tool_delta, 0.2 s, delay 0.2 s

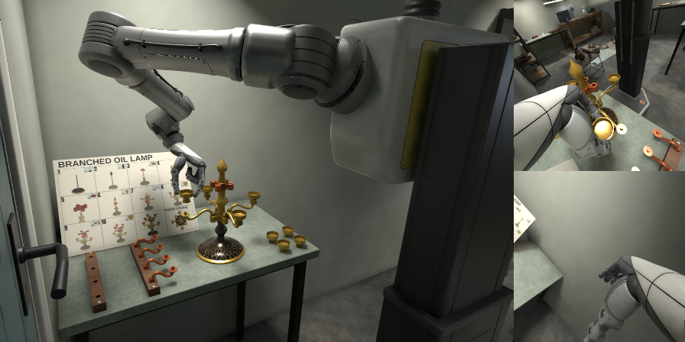R 247 55 1237, 6 100 3, -69 2 72, 104, tips 9 -10 133, 25 112 135, 7 113 135, -11 113 131. L -192 338 895, -9 94 -33, -99 -13 -9, 24, tips 14 -21 134, 17 -74 135, 7 -49 67, -11 -47 60. Base. Camera 543, 1 28 96, 100 -5 0

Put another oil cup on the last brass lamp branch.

R499500501500500500500t500500500i500500500r500500500 L502499504500500500485t501487498i501512497m500501501r500500500 B500500500
